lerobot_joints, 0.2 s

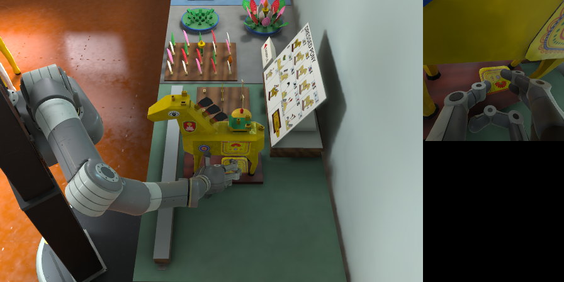R joints 98 84 40 110 48 18 -94, 498 -260 39, 77 33 -55, 53 -81 25, 36, tips 0 -17 178, 30 22 178, 0 43 178, -30 -25 119. Torso joints 824. Base. Camera -23 -949 1266, 35 52 -78, 82 -57 -1
{"j1.pos": 97.9, "j2.pos": 84.2, "j3.pos": 40.2, "j4.pos": 110.5, "j5.pos": 48.5, "j6.pos": 18.4, "j7.pos": -94.3, "grip.pos": 24, "thumb_x.pos": 0.0, "thumb_y.pos": -16.8, "thumb_z.pos": 178.4, "index_x.pos": 30.3, "index_y.pos": 22.3, "index_z.pos": 178.4, "middle_x.pos": 0.0, "middle_y.pos": 42.8, "middle_z.pos": 177.9, "ring_x.pos": -30.3, "ring_y.pos": -25.3, "ring_z.pos": 119.3, "t1.pos": 824.1, "forward.pos": 0.0, "left.pos": 0.0, "turn_left.pos": 0.0}

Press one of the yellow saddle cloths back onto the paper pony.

{"j1.pos": 98.5, "j2.pos": 84.6, "j3.pos": 40.7, "j4.pos": 110.5, "j5.pos": 48.5, "j6.pos": 18.4, "j7.pos": -94.6, "grip.pos": 24, "thumb_x.pos": 0.0, "thumb_y.pos": -18.6, "thumb_z.pos": 175.4, "index_x.pos": 30.3, "index_y.pos": 22.0, "index_z.pos": 178.0, "middle_x.pos": 0.0, "middle_y.pos": 42.9, "middle_z.pos": 177.8, "ring_x.pos": -30.3, "ring_y.pos": -25.2, "ring_z.pos": 118.5, "t1.pos": 824.2, "forward.pos": 0.0, "left.pos": 0.0, "turn_left.pos": 0.0}
